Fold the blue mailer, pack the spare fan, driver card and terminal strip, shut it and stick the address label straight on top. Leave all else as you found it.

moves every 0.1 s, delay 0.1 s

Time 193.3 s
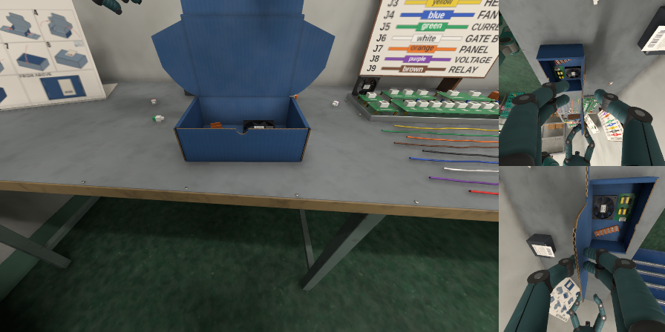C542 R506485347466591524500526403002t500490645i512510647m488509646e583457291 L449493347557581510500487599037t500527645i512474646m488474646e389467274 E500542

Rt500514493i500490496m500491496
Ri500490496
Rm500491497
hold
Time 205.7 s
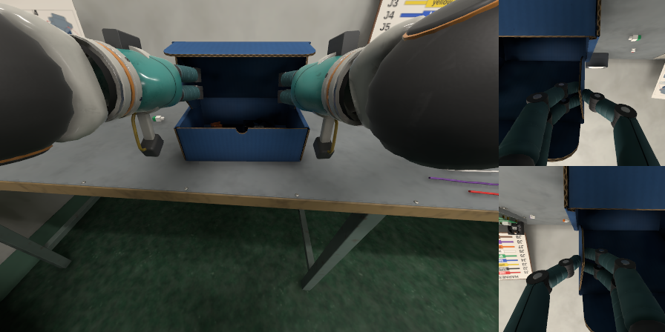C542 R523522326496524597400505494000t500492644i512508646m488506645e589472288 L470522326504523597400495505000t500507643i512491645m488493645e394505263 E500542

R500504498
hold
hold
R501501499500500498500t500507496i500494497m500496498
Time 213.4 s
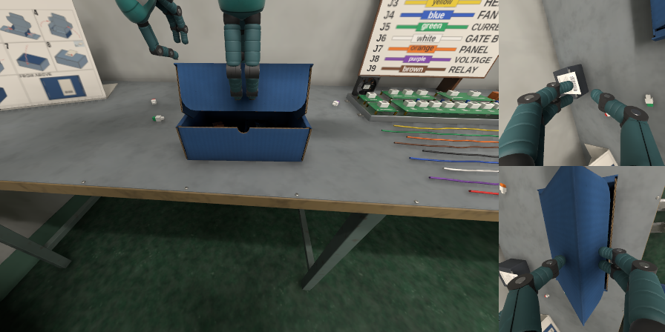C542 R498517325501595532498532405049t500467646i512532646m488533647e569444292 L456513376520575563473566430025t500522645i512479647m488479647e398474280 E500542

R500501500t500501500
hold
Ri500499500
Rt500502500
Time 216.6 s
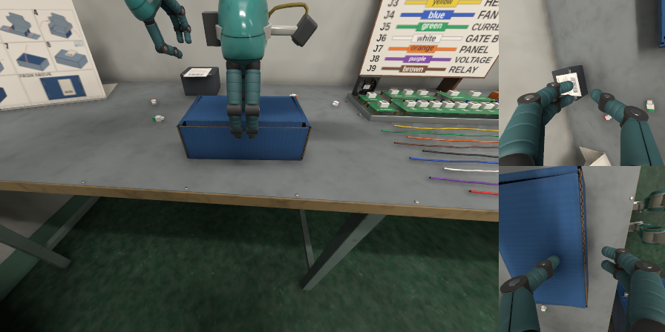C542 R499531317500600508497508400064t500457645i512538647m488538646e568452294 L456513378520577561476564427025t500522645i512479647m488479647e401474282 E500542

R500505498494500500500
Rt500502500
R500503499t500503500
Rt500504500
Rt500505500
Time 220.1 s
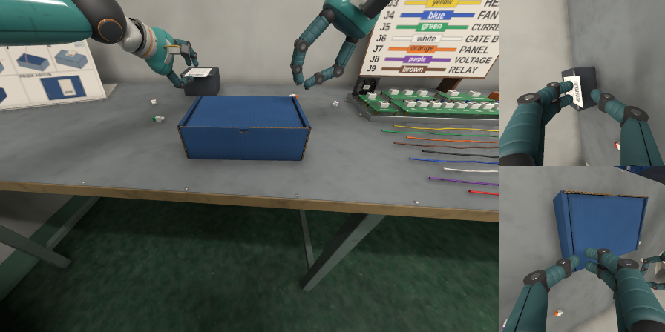C542 R527521340454589501411454502005t500489644i512511646m488511646e601457283 L456529386526550582484587452025t500522645i512479647m488479647e400493275 E500542

Rt500497502i500502501m500502501 L495514519500499499500
Rt500498501m500501501 L495514521
L496510519500499500500t500499500i500502500m500502500
L498507517t500495499i500505499m500504499
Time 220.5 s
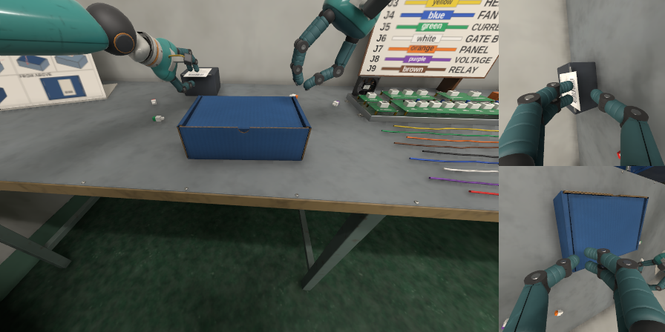C542 R527521340454589501411454502007t500487645i512512646m488512646e601457283 L454535394526550583486587452025t500522645i512479647m488479647e406493279 E500542

L500503517t500499500i500502500m500501500
L500502516t500494499i500505499m500505499
L499500512t500501500i500501500m500500501
Lt500494499i500505499m500504499
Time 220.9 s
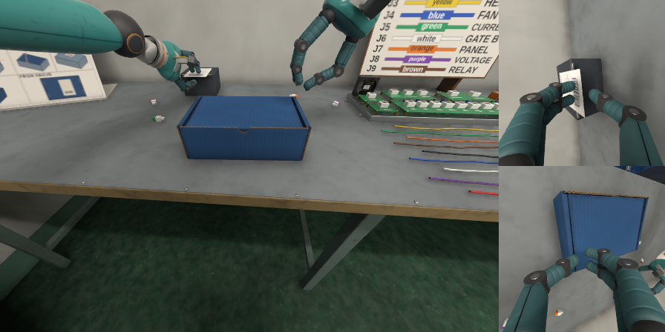C542 R527521340454589501411454502008t500487645i512512646m488512647e601457283 L453536402525550583486587452017t500518644i512484646m488483646e415490284 E500542

L499498502t500499501i500502501m500502501
L500498500t500495499i500504499m500504499
L500498500t500489496i500509497m500509497e499496501
L500499500t500500501i500501500m500501500e499496501
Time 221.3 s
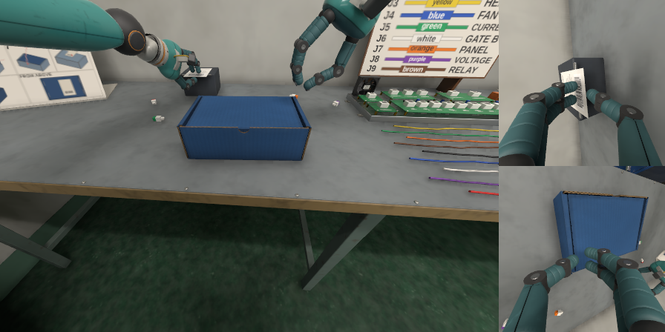C542 R527521340454589501411454502008t500487645i512512646m488512647e601457283 L453536402525550583486587452012t500515644i512487646m488486646e416490284 E500542

L500498500t500495499i500504499m500504499
L500499500t500489496i500509497m500509497
L500498500t500478488i500518492m500518492
L500498500
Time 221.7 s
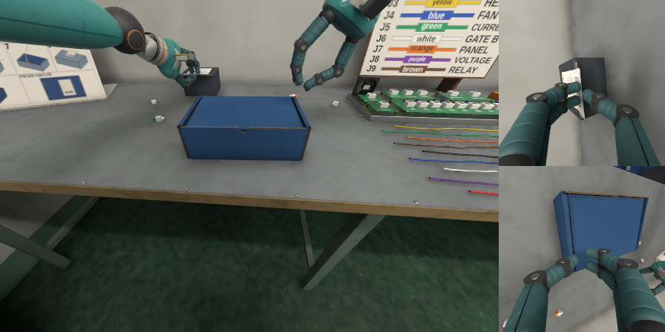C542 R527521340454589501411454502008t500487645i512512646m488512647e601458283 L453535402525550583486587452000t500508643i512491645m488492644e415488285 E500542

Lt500481489i500519491m500515493
Lm500514494
L500500499
hold
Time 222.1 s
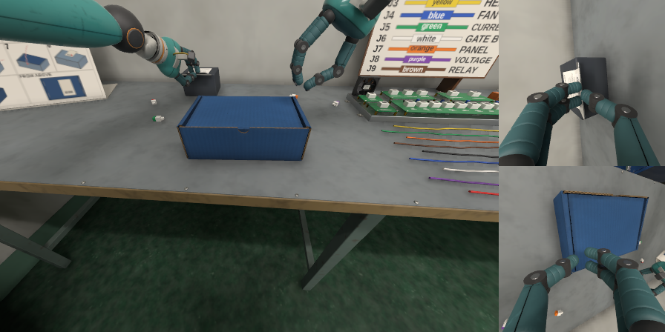C542 R527521340454589501411454502008t500487645i512512646m488512647e601457283 L453534402525550583486587452000t500506642i512492644m488494644e415488285 E500542

hold
L500493499
L500485498
L500480496
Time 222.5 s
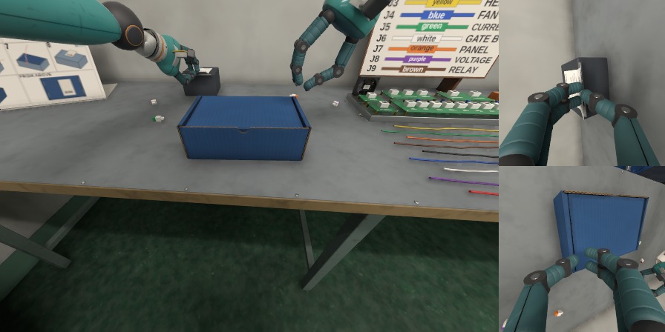C542 R527521340454589501411454502008t500487645i512512646m488512647e601458283 L453532402525550583486587452000t500506642i512494644m488494644e414488285 E500542

L500479494i500516492m500515492
L500478492
L500477490
L500477486
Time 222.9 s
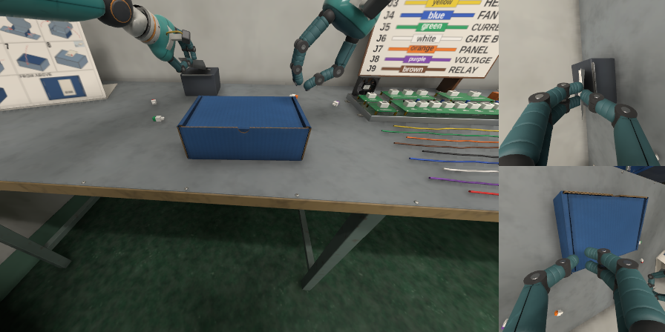C542 R527521340454589501411454502008t500487645i512512646m488512647e601457283 L453523399525550583486587452000t500506642i512494644m488494644e409485283 E500542

L500479482
L500482478
L500485476
L500490484
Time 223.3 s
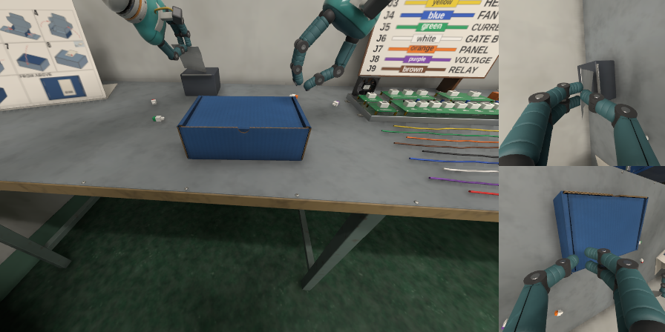C542 R527521340454589501411454502008t500487645i512512646m488512647e601458283 L453514391525550583486587452000t500506642i512494644m488494644e400482280 E500542

hold
R500500500
hold
hold
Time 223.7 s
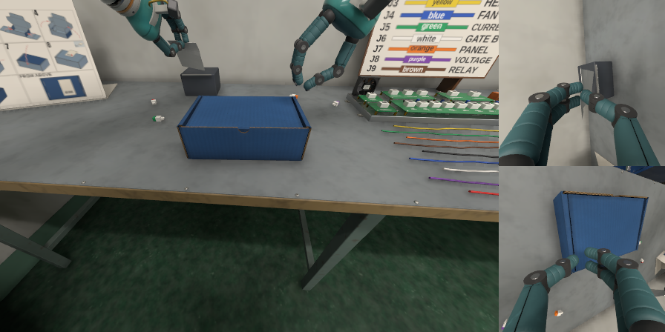C542 R527521340454589501411454502008t500487645i512512646m488512647e601457283 L453513388525550583486587452000t500506642i512494644m488494644e397482277 E500542

hold
hold
L516495482e496499497
L532489463e493501495
L538488455500501500500
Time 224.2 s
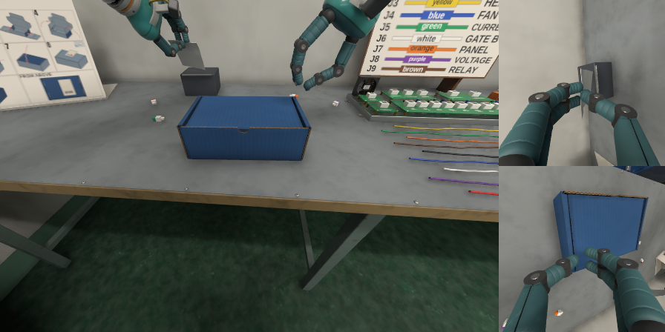C543 R527521340454589501411454502008t500487645i512512646m488512647e601457283 L456512385525550583486587452000t500506642i512494644m488494644e396482277 E500542

L539493455499501500500
L539496456499501500500
L539498456
L538500455
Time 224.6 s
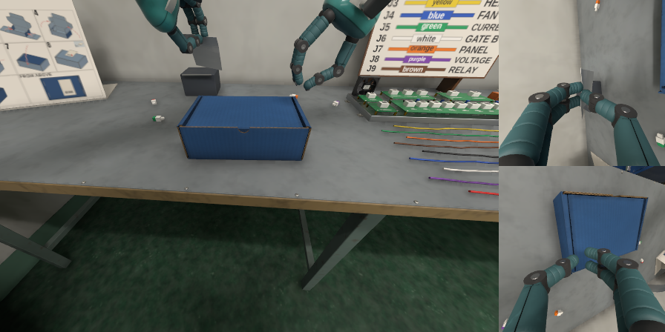C542 R527521340454589501411454502008t500487645i512512646m488512647e601457283 L473508366526550582485586452000t500506642i512494644m488494644e396485276 E500542

L539500454500501500500t500483491m500516492e516510507
L539501455499502500500e520508509
L538502457e525511509
L534505459e526514507
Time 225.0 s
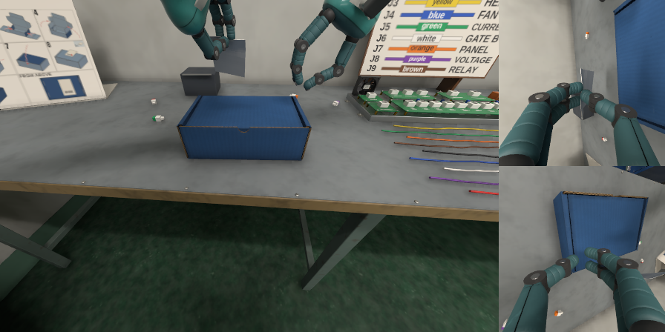C542 R527521340454589501411454502008t500487645i512512646m488512647e601457283 L490508347528551582484586451000t500506642i512494644m488494644e403490279 E500542

L528510463
L518517472
L510523480500501500500
L504525485
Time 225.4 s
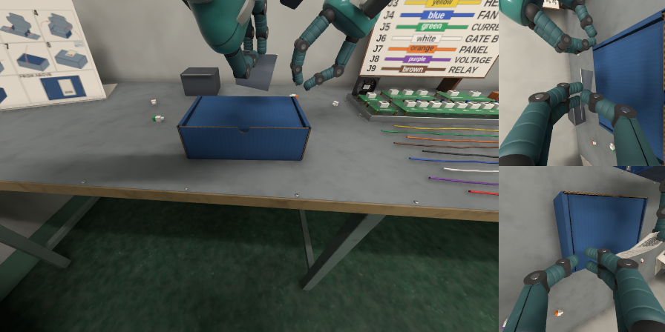C542 R527521340454589501411454502008t500487645i512512646m488512647e601457283 L502512331528551581484586451000t500505642i512494644m488494644e412497280 E500542

L501524488
L500521490e498510493
L500519492
L499516494
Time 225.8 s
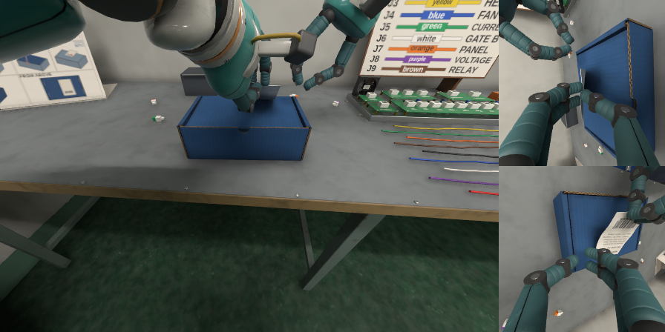C542 R527521340454589501411454502008t500487645i512512646m488512647e601457283 L503523325528551581484586451000t500505642i512494644m488494644e413503276 E500542

L500514495
L500508497
hold
hold
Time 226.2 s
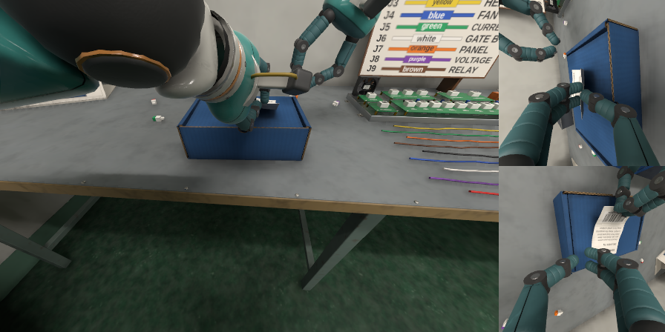C542 R527521340454589501411454502008t500487645i512512646m488512647e601457283 L503528323528551581484586451000t500505642i512494644m488494644e412507274 E500542

hold
hold
Lt500484491m500517491
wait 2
L501500501500497500500
L502500502500494500500
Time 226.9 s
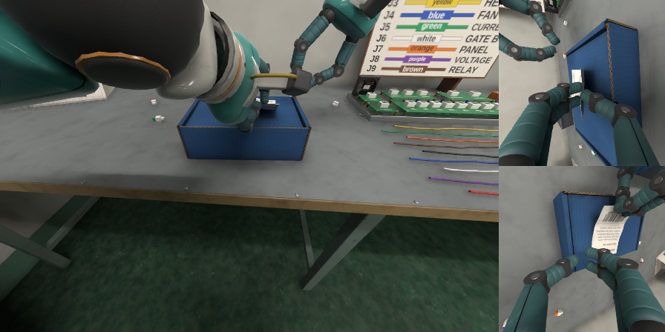C542 R527521340454589501411454502008t500487645i512512646m488512647e601457283 L503528323528551581484586451000t500505642i512494644m488494644e412506274 E500542

L503500502500493500500
L503500502500493500500
L503500502500493500500
L502500502500493500500
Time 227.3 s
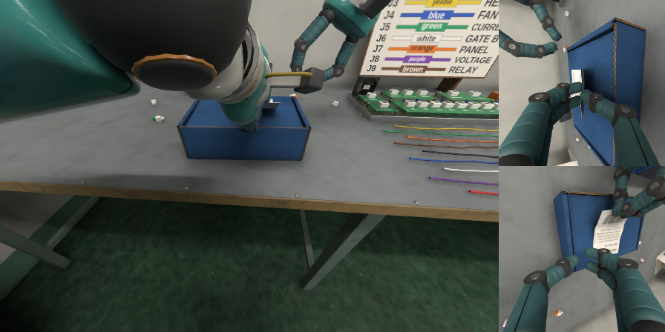C542 R527521340454589501411454502008t500487645i512512646m488512647e601457283 L504528324520551584489586450000t500505642i512494644m488494644e418509275 E500542

hold
L501500500
hold
hold
hold
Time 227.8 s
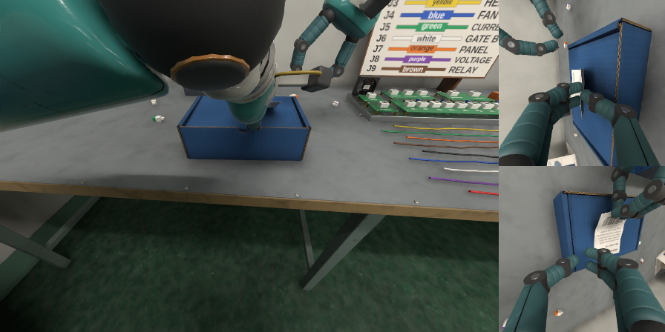C542 R527521340454589501411454502008t500487645i512512646m488512647e601457283 L505528325516551584491586449000t500505642i512494644m488494644e421510275 E500542

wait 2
R486502502500500503500
R471503504500500506500
R464504505500500507500
R466503506500500507500
